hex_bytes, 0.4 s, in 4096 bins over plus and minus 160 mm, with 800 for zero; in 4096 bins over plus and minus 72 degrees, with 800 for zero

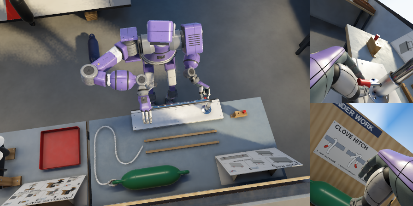R -74 1329 431, 8 82 -57, 12 -57 -81, 48, tips 15 15 124, 21 78 125, 4 78 125, -13 79 121. L 316 1629 674, 6 48 -87, -98 -14 -15, 4, tips 16 -34 125, 16 -61 125, 7 -45 63, -10 -43 55. Base. Camera 1689, -3 93 37, 100 3 0

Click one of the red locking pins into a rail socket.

8008008008008008008018008008008008008008008008008008008008668008B7800800800FFF8456756F08589736F18018018197FF7FB80C800800800
